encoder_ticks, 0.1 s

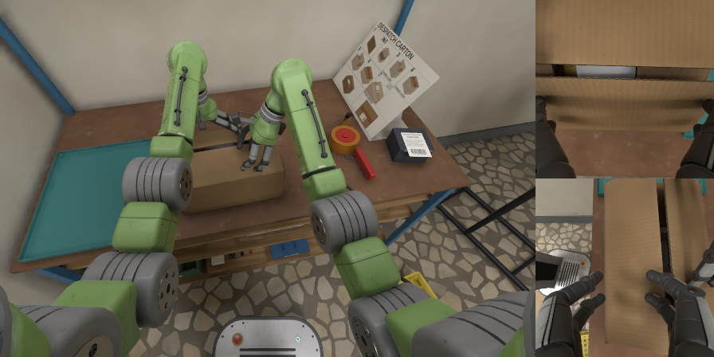R joints -17 18 61 37 83 -143 71, 555 55 193, -8 41 -91, 98 21 1, 59, tips 18 -37 147, 18 38 147, -18 38 146, -18 -38 147. L joints -1 36 47 24 52 -138 -24, 653 187 163, -1 0 -100, -22 97 0, 126, tips 19 101 127, 18 -103 128, -18 -101 130, -18 102 129. Torso joints 654. Base. Head 0 55. Camera 106 1 730, 57 0 -82, 0 -100 0
1856,2249,2742,2470,2992,416,2860,59,18,-37,147,18,38,147,-18,38,146,-18,-38,147,2035,2455,2586,2326,2641,483,1778,126,19,101,127,18,-103,128,-18,-101,130,-18,102,129,654,0,0,2048,2047,2674

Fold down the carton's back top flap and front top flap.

1854,2166,2876,2462,3045,358,2923,60,18,-38,147,18,38,147,-18,35,147,-18,-39,147,2038,2544,2535,2303,2625,497,1757,126,20,101,127,18,-102,128,-18,-102,128,-18,102,129,654,0,0,2048,2048,2674
